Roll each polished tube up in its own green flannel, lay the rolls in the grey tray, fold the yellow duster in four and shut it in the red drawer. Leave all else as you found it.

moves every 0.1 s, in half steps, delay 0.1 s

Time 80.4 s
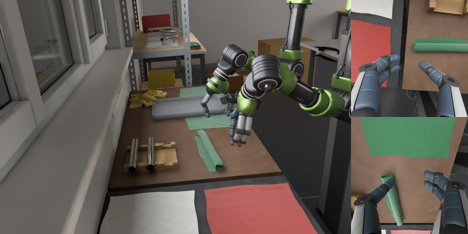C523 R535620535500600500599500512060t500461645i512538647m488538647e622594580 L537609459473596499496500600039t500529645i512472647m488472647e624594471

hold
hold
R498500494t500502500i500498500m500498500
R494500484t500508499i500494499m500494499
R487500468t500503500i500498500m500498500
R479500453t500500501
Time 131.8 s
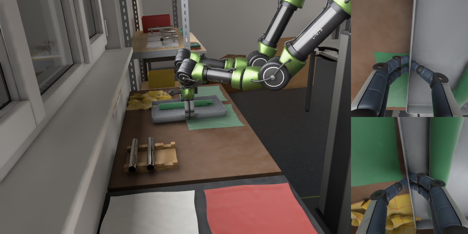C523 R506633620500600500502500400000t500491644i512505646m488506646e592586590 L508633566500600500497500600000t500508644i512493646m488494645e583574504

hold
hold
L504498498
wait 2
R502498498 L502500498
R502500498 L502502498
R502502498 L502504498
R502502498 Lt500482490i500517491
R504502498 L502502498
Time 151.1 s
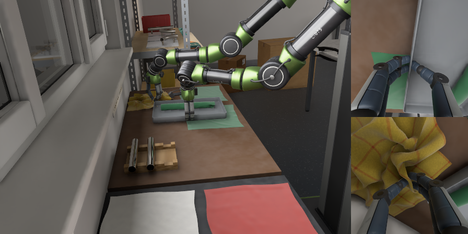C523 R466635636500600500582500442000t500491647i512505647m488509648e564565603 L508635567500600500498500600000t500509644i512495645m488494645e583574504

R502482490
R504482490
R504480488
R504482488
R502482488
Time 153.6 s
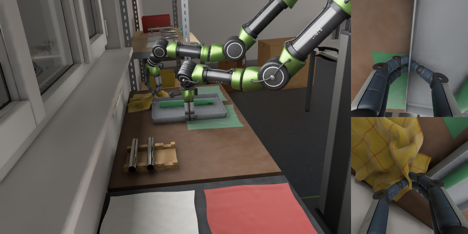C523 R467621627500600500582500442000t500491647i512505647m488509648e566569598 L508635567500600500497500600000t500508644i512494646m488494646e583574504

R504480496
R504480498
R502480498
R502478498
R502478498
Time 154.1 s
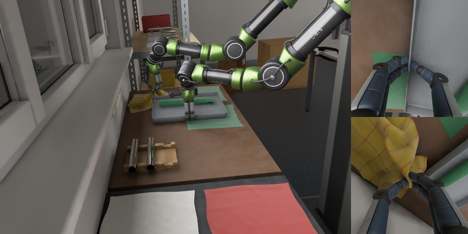C523 R467618627500600500582500442000t500491647i512505647m488509648e566569598 L508635567500600500497500600000t500508644i512494646m488494646e583574504

R502480498
R502480498
R502480498
R502480498
R502480498
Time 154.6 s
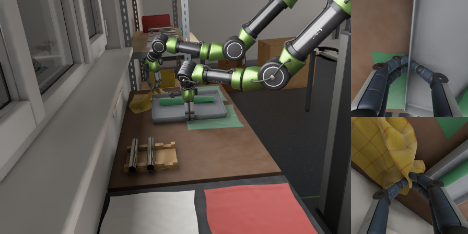C523 R467615627500600500582500442000t500491647i512505647m488509648e566568598 L508635567500600501497499600000t500508644i512493646m488494646e583574504

R502482498
hold
R502490498
hold
hold
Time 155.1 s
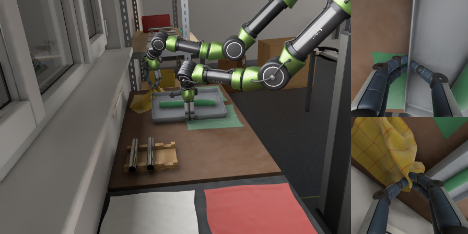C523 R467613627500600500582500442000t500491647i512505647m488509648e566568598 L508635567500600501497499600000t500507644i512493646m488494646e583574504

hold
hold
Lt500481490i500516492m500515492
hold
hold
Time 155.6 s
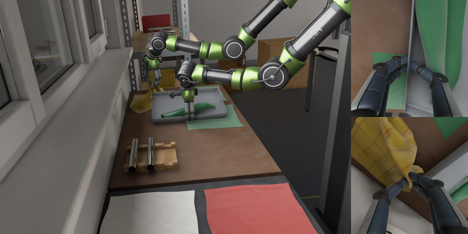C523 R467613627500600500582500442000t500491647i512505647m488509648e566568598 L508635567500600501497499600000t500507644i512493646m488493646e583574504

hold
hold
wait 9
R502496498500500502500
R502500498
R502504498500500504500
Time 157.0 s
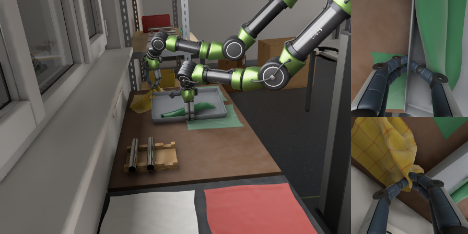C523 R467613627500600500582500442000t500491647i512505647m488509648e566568598 L508635567500600501497499600000t500507644i512493646m488493646e583574504

R500508500500500506500
R500512500500500508500
R500516500500500508500
R498518500500500508500
R500520498500500508500
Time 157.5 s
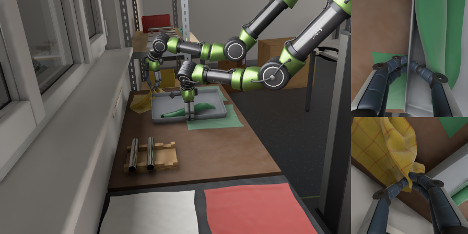C523 R467616627496600500582503442000t500491647i512505647m488509648e568570598 L508635567500600500497500600000t500507644i512493646m488493646e583574504

R500520498500500508500
R500520498500500508500
R498520500500500510500
R498520500500500510500
R498522500500500510500
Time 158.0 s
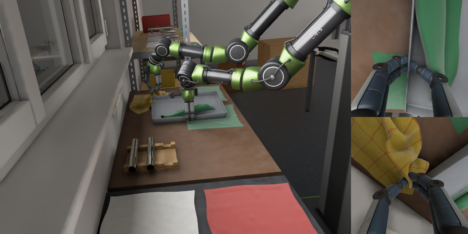C523 R466620627491600500582507443000t500491647i512505647m488509648e570572598 L508635567500600500497500600000t500507644i512493646m488493646e583574504

R498520498500500510500
R498520498500500510500
R496518498500500512500
R494518500500500512500
R494518500500500514500
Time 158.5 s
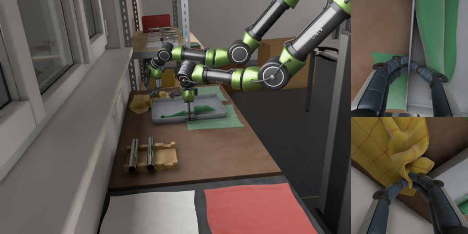C523 R465625627484599499581513443000t500491647i512505647m488509648e573574598 L508635567500600500497500600000t500507644i512493646m488493646e583574504

R492518500500500514500
R492518500500500514500
R492518502500500516500
R492518502500500516500
R492518502500500516500
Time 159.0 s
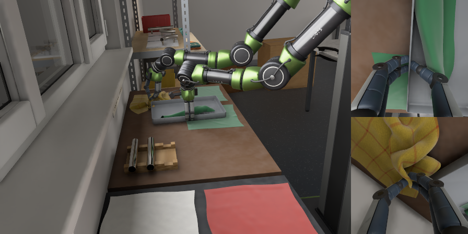C523 R463629627476597499580519443000t500491647i512505647m488509648e575576598 L508635567500600500497500600000t500507644i512493646m488494645e583574504

R492518502500500514500
R492516502500500514500
R494514502500500512500
R494514502500500512500
R496514504
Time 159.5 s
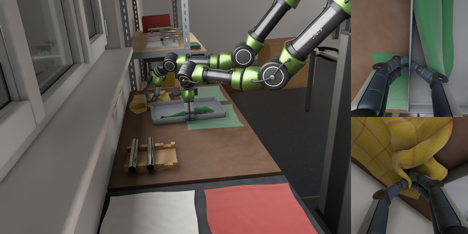C523 R460633628467594498578526443000t500491647i512505647m488508648e577577598 L508635567500600500497500600000t500508644i512493646m488494645e583574504

R496512504500502508500
R496510504
R498510504500502506500
R498508504
hold
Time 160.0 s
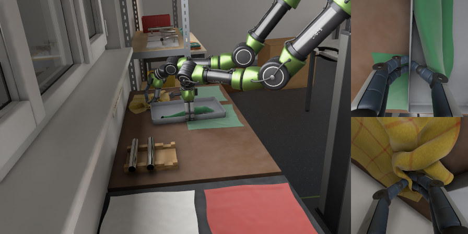C523 R459636629463593498576529442000t500491647i512505647m488508648e577577598 L508635567500600500497500600000t500508644i512493646m488494645e583574504

R500504502
hold
Lt500480489m500514494
hold
hold
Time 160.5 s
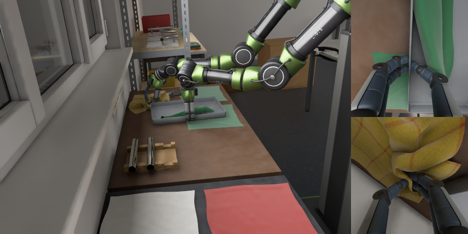C523 R459636630462593498576530442000t500491647i512505647m488508648e576576598 L508635567500600500497500600000t500508644i512493646m488494646e583574504

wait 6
R502500498
R502498498
R502496500
R500496502
R498498504
R496498506
R496498506
R496498508
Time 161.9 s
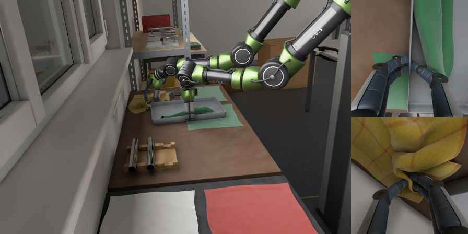C523 R458636630462593498576530442000t500491647i512505647m488508648e575576599 L508635567500600500497500600000t500508644i512493646m488494646e583574504

R496498508
R496498508
R496498508
R496496508
R496496508
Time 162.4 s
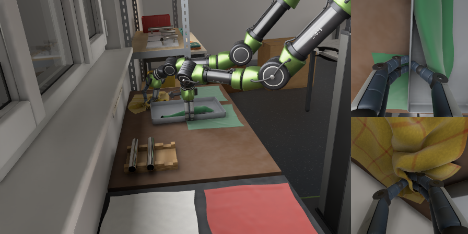C523 R457636632463593498576530442000t500491647i512505647m488508648e574574600 L508635567500600500497500600000t500508644i512493646m488494646e583574504

R494496510
R494496510
R494496510
R494498510
R496496512
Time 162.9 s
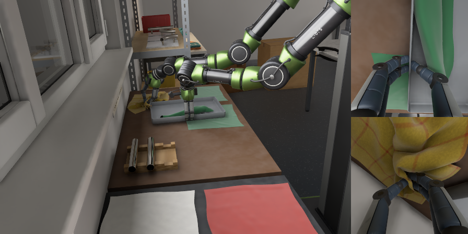C523 R456636633463593498576529443000t500491647i512505647m488509648e572573601 L507635567500600501497499600000t500508644i512493646m488494646e583574504

R494496512
R494496514
R494496514
R494496514
R504496498 L502496498500500500500
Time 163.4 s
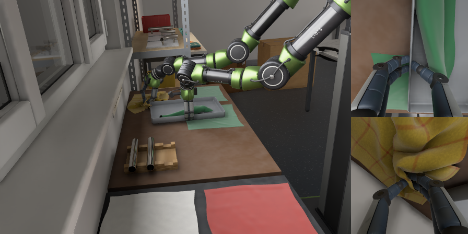C523 R455636634463593498577529443000t500492647i512505647m488511648e571572602 L507635567499600501497499600000t500509644i512494646m488495646e582573505

Lt500479488i500514493m500512494
hold
hold
hold
R502496500500500500500
hold
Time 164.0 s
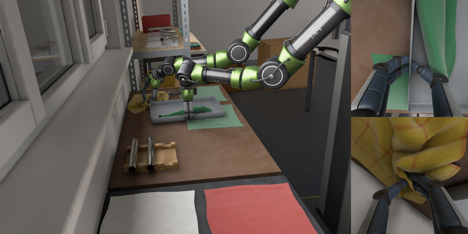C523 R456636634463593498576530443000t500492647i512505647m488510648e572573601 L507635568499600501497499600000t500508644i512494646m488495646e582573505

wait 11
Lt500478487
hold
hold
hold
hold
hold
hold
R500496502502502502500
R500496504
R498496504
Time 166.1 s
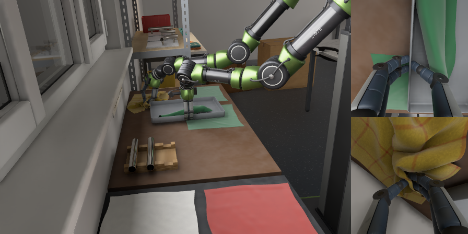C523 R456636634463593498577530443000t500492647i512505647m488510648e572573601 L507635568499600501497499600000t500508644i512493646m488495646e582573505

R498496506
R496496508
R496496508
R496496508
R496496508
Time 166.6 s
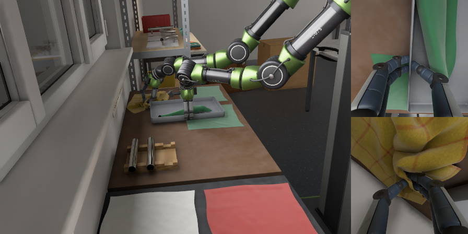C523 R455636634462593498577530443000t500492647i512505647m488510648e571572601 L507635568499600501497499600000t500508644i512494646m488495646e582573505

R496496510
R496496510
R496496510
R496496510
R496496512
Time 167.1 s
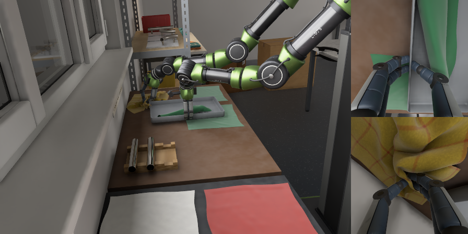C523 R454636635462593498577530443000t500492647i512505647m488511648e570571602 L506634568499600501497499600000t500509644i512494646m488495646e582573505

R494496512
R494496512
R494496512
R494496512
R494496512 Li500513494m500511495
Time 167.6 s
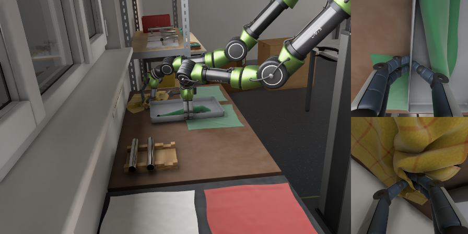C523 R454636636463593498577530443000t500492646i512505647m488512649e569570603 L506634568499600501497499600000t500509644i512494646m488495646e582573505

R494496514m500468484
R504496498500502500500 L502498498500500500500t500479489i500515493m500514493
hold
hold
hold
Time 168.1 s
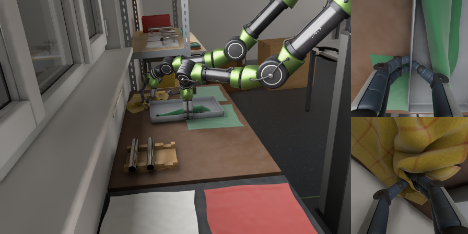C523 R454636636463593497577529443000t500492646i512505647m488512649e569570603 L506634569498600501497499600000t500509644i512494646m488496645e582573505

hold
hold
hold
R504494500502502502500
R506492500502502500500
R508490496502502498500
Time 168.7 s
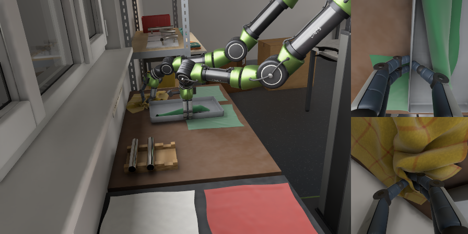C523 R454636635463593498577530443000t500492646i512505647m488511648e570571602 L506634569498600501497499600000t500509644i512494646m488495645e582573505

R508484492502502496500
R510480488500502494500
R510478486500502492500 L504496496
R512476484500502492500
R514476484502502490500
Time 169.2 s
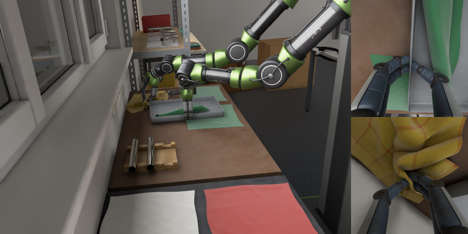C523 R456634634466594499577527443000t500492647i512506647m488509648e571572601 L506634568499600501497499600000t500509644i512494646m488495646e582573505

R517476482502502490500
R515476482500502490500 Lt500480489i500516491m500514492
R515478480500502490500
R515478480500500490500
R515478480500500490500
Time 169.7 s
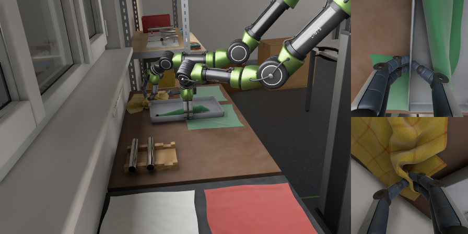C523 R458630630473596500578522442000t500492647i512506648m488509648e572573599 L506634568499600501497499600000t500509644i512494646m488495645e582573505

R515478480500500490500
R515480478500500490500
R515482478500498490500
R515482476500498490500
R515482476500498490500
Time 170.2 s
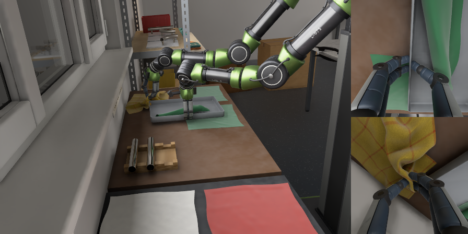C523 R461627627479598500580518442000t500492647i512507648m488508648e572573598 L506634568499600501497499600000t500509644i512494646m488495645e582573505

R515482476502498490500
R515482478502498490500
R515482478500496490500
R513484478500496490500
R513486476500498492500
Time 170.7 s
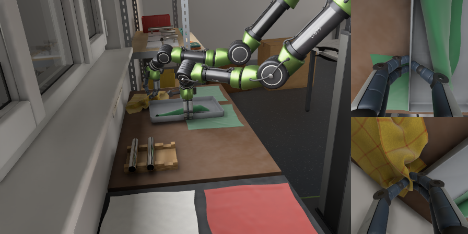C523 R463625623485599501582513444000t500492646i512507648m488508648e571573596 L506634568499600501497499600000t500509644i512494646m488495645e582573505

R513490478500498492500
R513494478500500492500
R515498480500500492500
R513502480500500492500m500473485
R513504480500500492500
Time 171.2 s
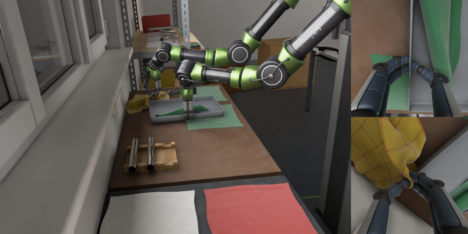C523 R465624619491600501583508445000t500493646i512506648m488508648e571573594 L506634568499600501497499600000t500508644i512493646m488495645e582573505

R513504480
R513504480500500494500
R515506478500500494500
R515506480500500492500
R515506480
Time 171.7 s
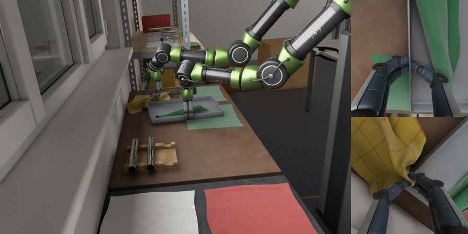C523 R467625616495600501583505444000t500494646i512505647m488507648e571573593 L506635568499600501497499600000t500508644i512492646m488495645e582573505

R513504482500498494500 Lt500482491i500519490
R512504484498498494500
R510502486
R510502488
hold
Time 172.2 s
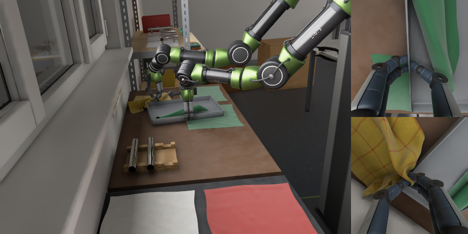C523 R468626615498600501583502445000t500494646i512505647m488507648e570573593 L507635568499600500497500600000t500507644i512491646m488494646e582573505

hold
Lt500484491i500521489m500517491
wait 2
R506500490
R508500488
R510502486
R512502484
R515502482
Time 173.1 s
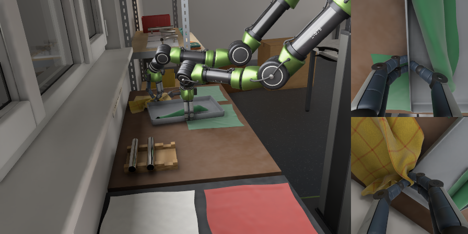C523 R469626614498600501583502444000t500493646i512504647m488507648e571573592 L507635568499600500497500600000t500507644i512491646m488494646e582573505

R515502482
R514502484
R514504484
R515504482
R517504482
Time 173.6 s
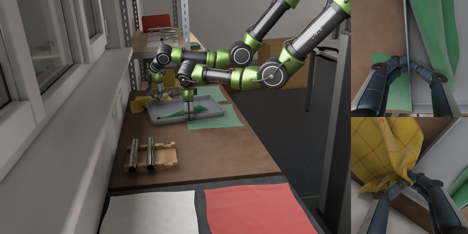C523 R470626613498600502583503444000t500493646i512504647m488506648e572574592 L507635567500600500497500600000t500506644i512491646m488494646e582573505

R517504480
R517504480 Lt500485492i500523488
R517504482
R517504482
R517504482
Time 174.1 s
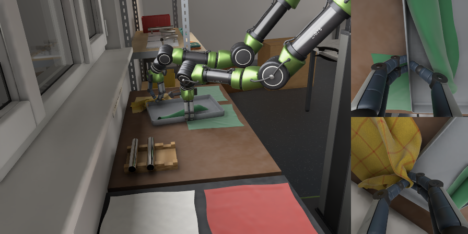C523 R471626611498600501583502444000t500493646i512504647m488506648e573575591 L507635567500600500497500600000t500506643i512490646m488494646e582574505

R517504482
R517506480 Lt500482490i500519491m500515492
R517504482
R512500486
R510498490
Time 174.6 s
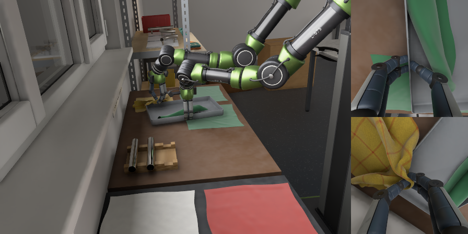C523 R473627609499600501583501445000t500493646i512504647m488506648e575577590 L506634568499600501497499600000t500507644i512491646m488494645e582573505

R508498490
R508498490
R510500490
R510500490
R510500488
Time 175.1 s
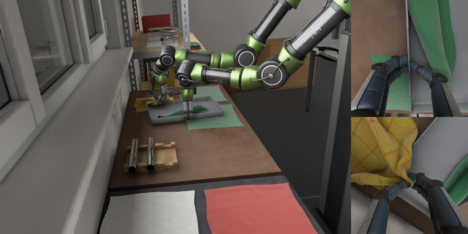C523 R474627607499600501583501445000t500493646i512504647m488506648e576577589 L506634568499600501497499600000t500507644i512491646m488494645e582573505

R510498488
R510498488
R510500488
R512500488
R510500490
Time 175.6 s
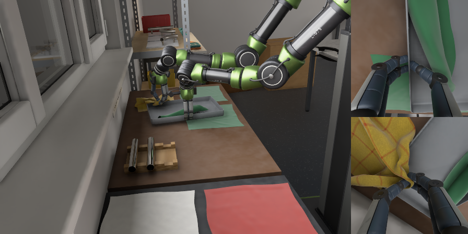C523 R476628605499600501583501445000t500493646i512504647m488506648e577578589 L506634568499600501497499600000t500507644i512491646m488494645e582573505

R510498490
R508498492
R508498492
hold
hold
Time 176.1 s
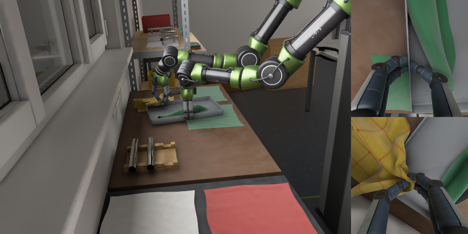C523 R477628605499600501584501445000t500493646i512504647m488506648e578579588 L506634568499600501497499600000t500507644i512491646m488494645e582573505

hold
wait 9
R502496498
R500494500
R498490504
R498488506 Lt500481489i500518492m500514494
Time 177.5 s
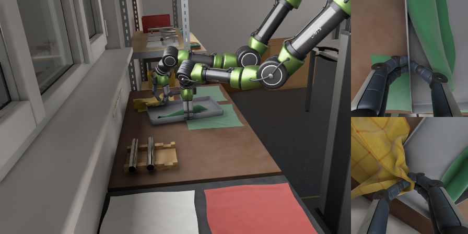C523 R477627605499600501584501445000t500493646i512504647m488506648e578579588 L506634568499600501497499600000t500507644i512491646m488494645e582573505

R498486508
R498486508
R496486508
R496486508
R496486508
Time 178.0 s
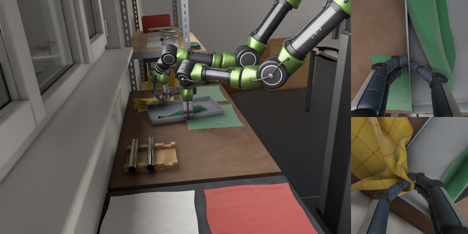C523 R476625606499600501584501445000t500493646i512504647m488506648e577578589 L506634568499600501497499600000t500507644i512491646m488494646e582573505

R496484508
R496484508
R496484508
R498486508
R498486508
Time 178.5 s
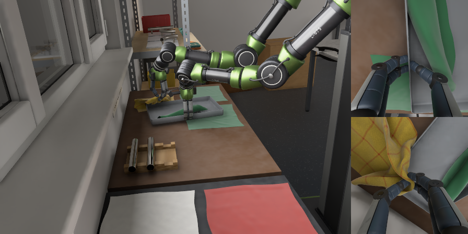C523 R474623608499600500584501445000t500493646i512504647m488506648e576577590 L506634568499600501497499600000t500507644i512491646m488494646e582573505

R498486508
R496486508
R496486508
R496488510
R496488510
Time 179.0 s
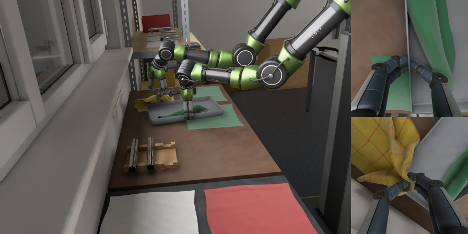C523 R473621610499600501584501445000t500493646i512504647m488506648e574576591 L506634568499600501497499600000t500507644i512491646m488494646e582573505

R496490510500502502500
R496492512
R496492512
R496492512500500502500
R496492512500500504500
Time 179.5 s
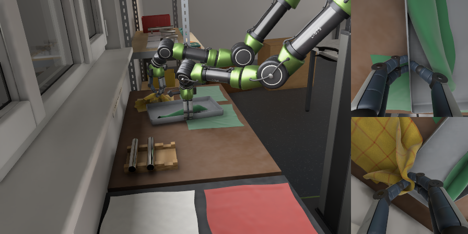C523 R472620613498600500583502444000t500493646i512504647m488506648e573575592 L506634568499600501497499600000t500507644i512491646m488494646e582573505

R496492512
R494492512
R494494512500500504500
R496494512
R496494512
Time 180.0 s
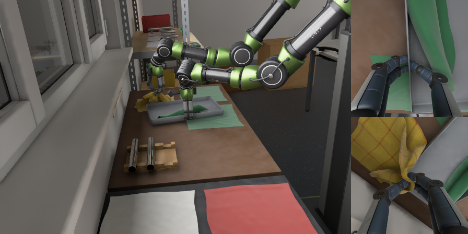C523 R470619615496600500583503444000t500493646i512504647m488506648e573575593 L506634568499600501497499600000t500507644i512491646m488494646e582573505

R496492512502502502500
R496494512502502504500
R496494512
R496494512
R496494512500500502500
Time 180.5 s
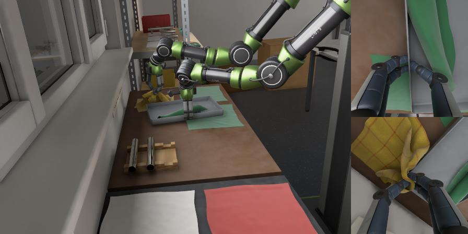C523 R469618618494600501583505444000t500493646i512504647m488506648e572574594 L506634568499600501497499600000t500507644i512491646m488494646e582573505

R496494512500500502500
R496494512500500504500
R496494512
R496492512
R496492512500502504500
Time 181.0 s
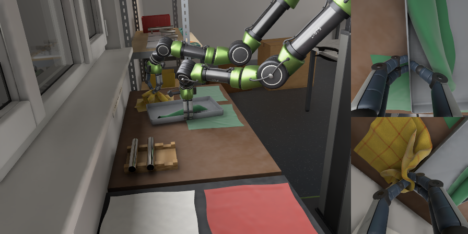C523 R468618621493600501582506444000t500493645i512504647m488506648e571573595 L506634568499600501497499600000t500507644i512491646m488494646e582573505

R494492512
R494494512
R496494512500500502500
R496494512500500502500
R496494512500500504500
